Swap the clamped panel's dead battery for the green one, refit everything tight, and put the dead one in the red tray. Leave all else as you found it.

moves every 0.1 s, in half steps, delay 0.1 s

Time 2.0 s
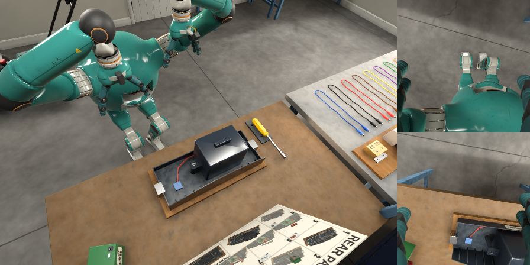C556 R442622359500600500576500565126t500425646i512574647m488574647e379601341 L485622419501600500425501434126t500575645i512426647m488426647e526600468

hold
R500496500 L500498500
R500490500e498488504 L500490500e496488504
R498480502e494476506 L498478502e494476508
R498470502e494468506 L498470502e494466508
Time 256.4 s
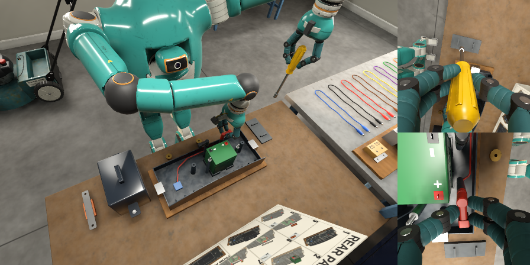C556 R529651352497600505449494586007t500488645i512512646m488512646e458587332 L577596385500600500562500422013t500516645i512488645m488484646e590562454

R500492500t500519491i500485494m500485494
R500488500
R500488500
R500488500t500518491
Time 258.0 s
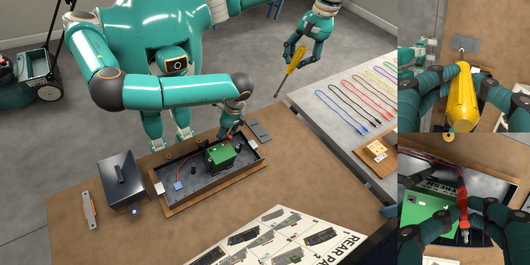C556 R528647347505600504576494564006t500489644i512511646m488512646e452581329 L577596385500600500562500422013t500516645i512488645m488484646e590561454

R498500498500528500500
hold
hold
R500502500494504496500
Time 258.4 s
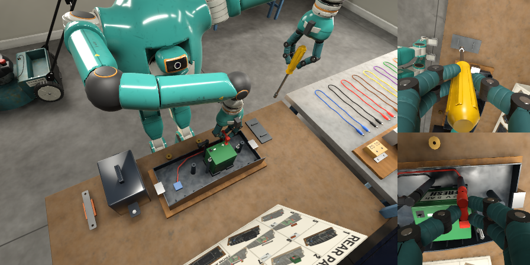C556 R527647347506600503588494547006t500489644i512511646m488512646e451581329 L577596385500600500562500422013t500516645i512488645m488484646e590561454

R500506502490506494500
R500510502492504496500
R500512502
R500512500
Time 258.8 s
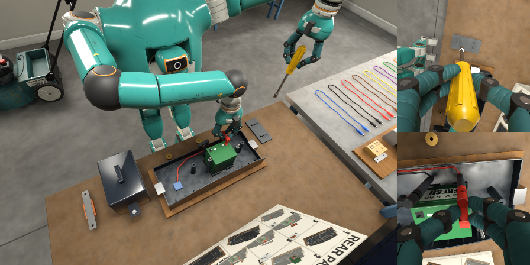C556 R527648347508600497589494545006t500489644i512511646m488512646e451581328 L577596385500600500562500422013t500516645i512488645m488484646e590561454

R500512500
R500512500
R498512500
R498508500
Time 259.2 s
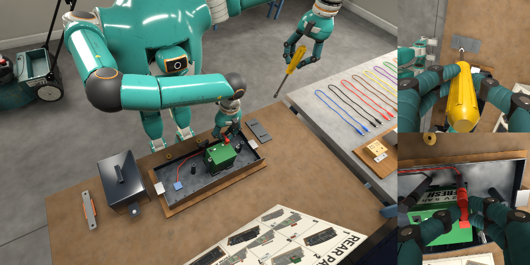C556 R527651347508600497589494545006t500489644i512511646m488512646e451582328 L577596385500600500562500422013t500516645i512488645m488484646e590561454

hold
hold
R498506500
R498508500
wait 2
R498500500
R498494500
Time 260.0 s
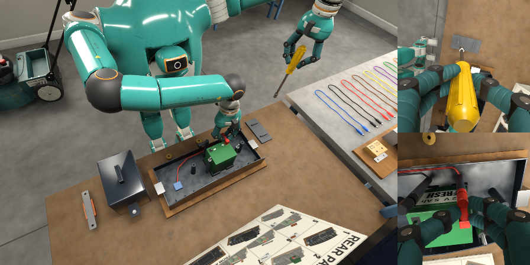C556 R527651347509600497589493545006t500489644i512511646m488512646e451582328 L577596385500600500562500422013t500516645i512488645m488484646e590562454

R498494500
Rt500517491i500484492
hold
hold
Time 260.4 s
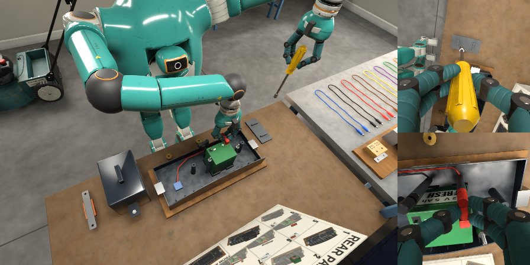C556 R527651347508600498589494545006t500489644i512512646m488513646e451582328 L577596385500600500562500422013t500516645i512488645m488484646e590562454

R500500500
R498502500t500513494i500488495m500488495
R498502500t500505498i500496499m500496499
Rt500499500i500501500m500501500
Rt500498500i500502500m500502500
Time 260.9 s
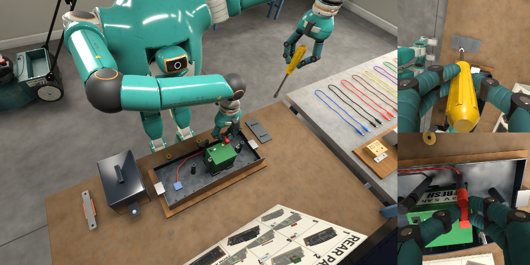C556 R527651347508600497589494545008t500488645i512512646m488513647e451582328 L577596385500600500562500422013t500516645i512488645m488484646e590561454

Rt500497500i500503500m500503500
Rt500496500i500504500m500504500
Rt500491500i500509500m500508500
Rt500492501i500507500m500506500
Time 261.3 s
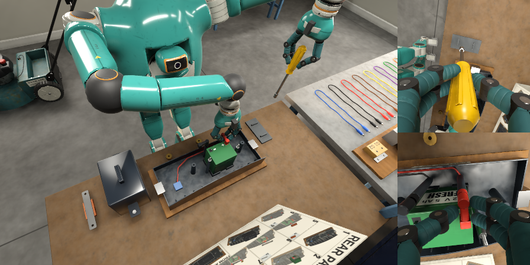C556 R527651347508600498589494545017t500483645i512517646m488518647e451582328 L577596385500600500562500422013t500516645i512488645m488484646e590562454

hold
hold
R500498500
R500488500t500499500e500486502
R500476500
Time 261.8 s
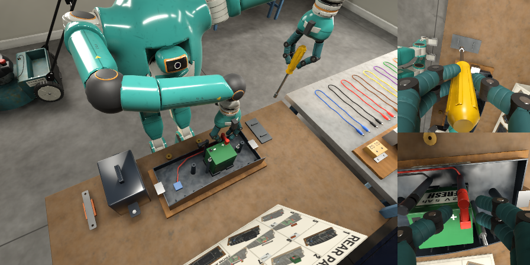C556 R527651347508600498589494545027t500478646i512522647m488522647e451581328 L577596385500600500562500422013t500516645i512488645m488484646e590562454

R500470500
R498470500500508500500t500498500i500502500m500502500
R486466496502542500500
R472466493504578500500
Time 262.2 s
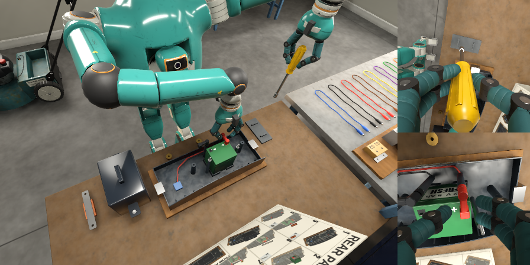C556 R527644347508600497592494539029t500476646i512523647m488523647e449577328 L577596385500600500562500422013t500516645i512488645m488484646e590561454

R460472487504596500500e468466493
R452482485504600500500e464468491
R450492485504600500500e460476489
R450502485504600498500e460484487 Li500511495
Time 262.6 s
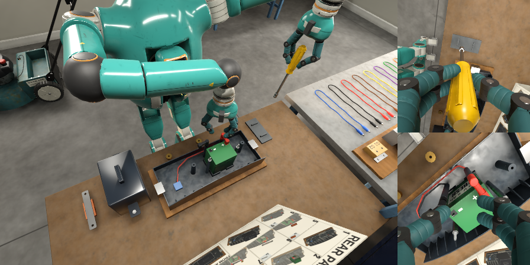C556 R517639344506600495595493469031t500475646i512524647m488524647e441571326 L577596385500600500562500422013t500516645i512488645m488484646e590562454

R456512485504600498500e464488489
R462524487504592498500e472496493
R478518492502556498500
R492506498500522500500
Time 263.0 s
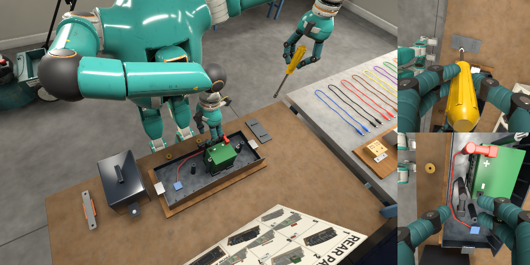C556 R508642341504600494553493416031t500475646i512524647m488524647e435569324 L577596385500600500562500422013t500516645i512488645m488484646e590561455

hold
hold
R502510500t500501500m500499500
R502524500t500505499i500496499m500496499
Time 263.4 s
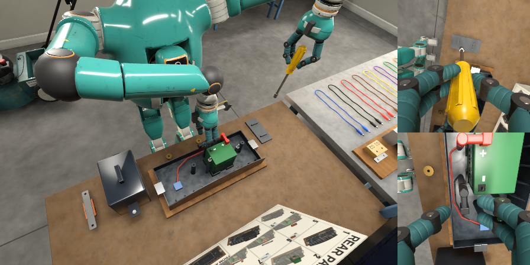C556 R508643341503600494549493413031t500475646i512524647m488524647e436570324 L577596385500600500562500422013t500516645i512488645m488484646e590561454

R500530500t500501500i500499500m500499500
R500528498t500506498i500495499m500495499
R500524498t500499500i500500501m500500501
R502518500t500503500i500497500m500497500
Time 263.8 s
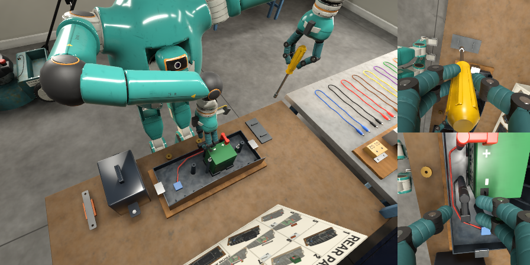C556 R508648341503600494549493413026t500478645i512522646m488521646e436573324 L577596385500600500562500422013t500516645i512488645m488484646e590561454

R500510500t500503501i500496500m500496500
R500504500i500495500m500495500
Rt500504500i500495500m500495500
Rt500505500i500496500m500495500
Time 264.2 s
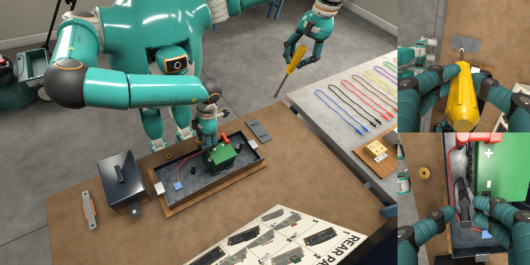C556 R508651341503600494549493413019t500482645i512518646m488518646e437574324 L577596385500600500562500422013t500516645i512488645m488484646e590561454

Ri500495500m500495500
Rt500504500i500495500m500495500
Rt500501500i500498500m500499500
Rt500507497i500495498m500495498
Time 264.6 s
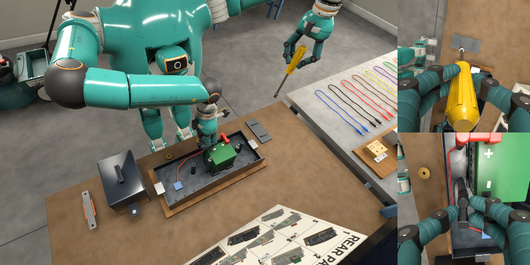C556 R508651341503600494549493413009t500486646i512513647m488512647e437574324 L577596385500600500562500422013t500516645i512488645m488484646e590561454

Rt500515493i500489495m500490495
Rt500520490i500485493m500485493
R500496500
R500490500i500485494m500485494
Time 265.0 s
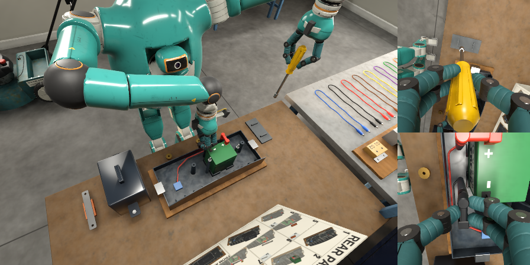C556 R508651341503600494549493413006t500489644i512512646m488511646e437574324 L577596385500600500562500422013t500516645i512488645m488484646e590561454

R500488500
R500488502m500485493
R500488500
R500490498500494500500
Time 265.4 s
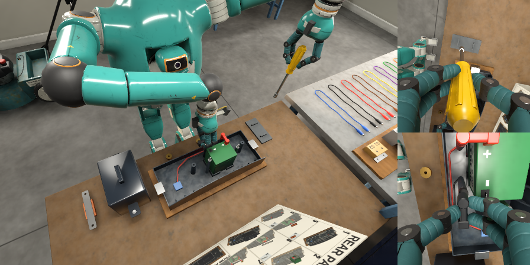C556 R508648341503600494549493413006t500489644i512512646m488511646e436573324 L577596385500600500562500422013t500516645i512488645m488484646e590561454

R502494496500466500500
R504498494500434500500e494506496
R506500492500420500500
R508500492500420500500
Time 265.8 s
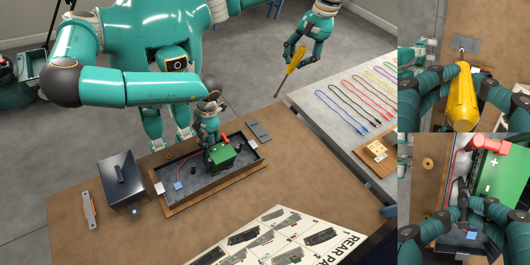C556 R509647340505600496580493440006t500489644i512512646m488511646e435574323 L577596385500600500562500422013t500516645i512488645m488484646e590561454

R510500494500418500500
R510500496500418500500e502510498
R510500498500418500500
R510500500500418500500
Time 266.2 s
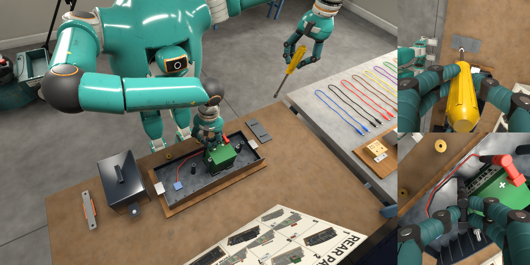C556 R511647339507600500600493498006t500489644i512512646m488511646e435577322 L577596385500600500562500422013t500516645i512488645m488484646e590562454

R510500500500418500500
R510500502500424500500
R506500502500452500500
hold
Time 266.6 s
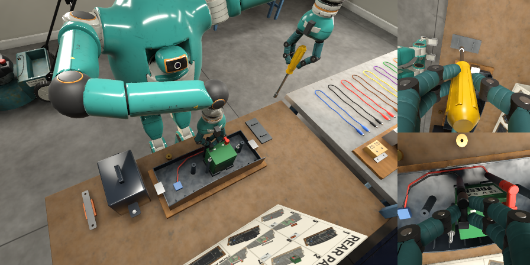C556 R513647339506600503588493547006t500489644i512512646m488511646e437580322 L577596385500600500562500422013t500516645i512488645m488484646e590561454

hold
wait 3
R500502498
R500502498500498500500
R500500500
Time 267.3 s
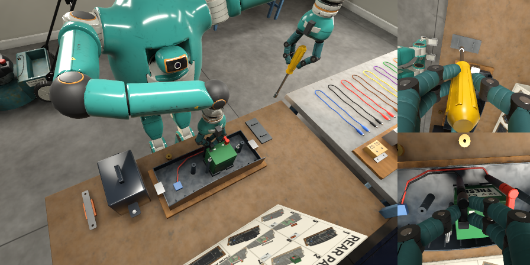C556 R513648339506600503588493547006t500489644i512512646m488511646e437580322 L577596385500600500562500422013t500516645i512488645m488484646e590561454

hold
hold
R500502502494498498500
R500506504490496498500e502488502
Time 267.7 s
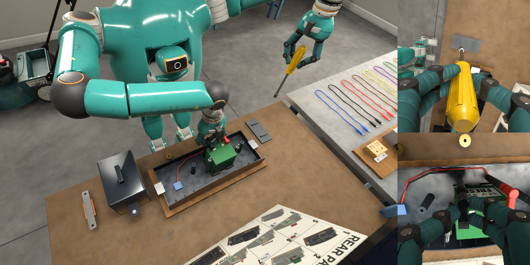C556 R513648339506600502587494549006t500489644i512512646m488511646e437580322 L577596385500600500562500422013t500516645i512488645m488484646e590561454

R498508502
R500510500
R500512500
R500514500
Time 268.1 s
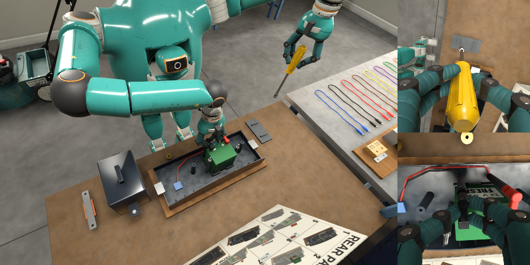C556 R513650339507600499587495550006t500489644i512512646m488511646e437580322 L577596385500600500562500422013t500516645i512488645m488484646e590562454

R500514500
R500512500
hold
hold
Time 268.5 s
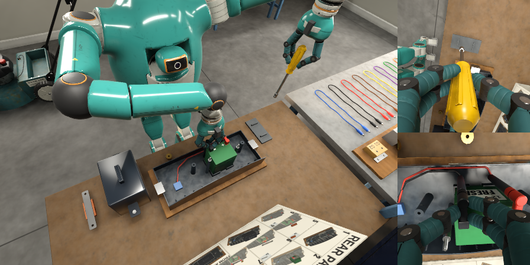C556 R513651339507600499587495550006t500489644i512512646m488511646e437581322 L577596386500600500562500422013t500516645i512488645m488484646e590562454

R500506500
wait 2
R500500500
R500496500
R500494500
hold
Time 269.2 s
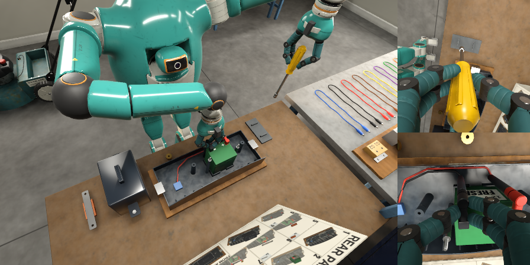C556 R513651339506600499587495550006t500489644i512512646m488511646e437581322 L577596385500600500562500422013t500516645i512488645m488484646e590562454

hold
R500500500i500485493
R500504500t500514494i500488495m500488495
Rt500505498i500496498m500496498
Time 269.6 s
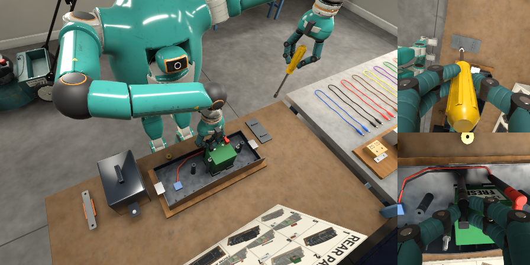C556 R513651339507600499586495550006t500489644i512512646m488511646e437581322 L577596385500600500562500422013t500516645i512488645m488484646e590562454

Rt500499500i500501500m500501500
Rt500498500i500502500m500502500
Rt500497500i500503500m500503500
Rt500496500i500504500m500504500
Rt500491500i500508500m500508500
